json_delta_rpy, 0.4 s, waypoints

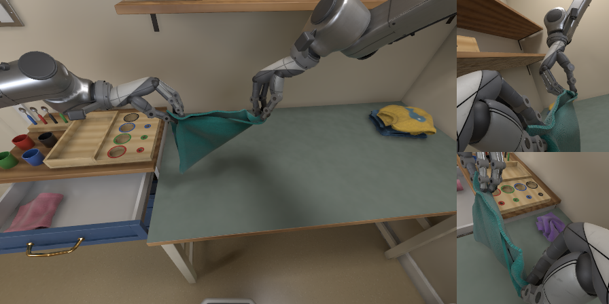R 546 -87 1102, -33 10 -94, 71 68 -18, 1, tips 18 47 132, 17 64 135, 6 64 136, -11 54 130. L 546 138 1102, 1 -67 -74, -46 66 -60, 4, tips 17 -41 135, 26 -62 137, 6 -61 137, -11 -51 132. Base. Head 0 46. Camera 136 1 1391, 69 0 -72, 0 -100 0

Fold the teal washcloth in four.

{"right": {"position": {"x": -0.3, "y": -1.2, "z": 0.0}, "rotation": {"roll": -0.2, "pitch": 0.0, "yaw": 0.0}, "grip": 0.00, "thumb": {"thumb_x": 3.0, "thumb_y": 29.0, "thumb_z": -16.0}, "index": {"index_x": 3.8, "index_y": -21.8, "index_z": -9.0}, "middle": {"middle_x": 0.1, "middle_y": -13.1, "middle_z": -6.1}, "ring": {"ring_x": 0.0, "ring_y": 0.2, "ring_z": 0.1}}, "left": {"position": {"x": 0.8, "y": 4.1, "z": 0.1}, "rotation": {"roll": -3.5, "pitch": -2.3, "yaw": -0.8}, "grip": 0.00, "thumb": {"thumb_x": 0.4, "thumb_y": -5.9, "thumb_z": -1.7}, "index": {"index_x": -2.0, "index_y": 8.2, "index_z": -2.5}, "middle": {"middle_x": -0.2, "middle_y": 4.7, "middle_z": -2.1}, "ring": {"ring_x": 0.0, "ring_y": 0.1, "ring_z": 0.0}}}
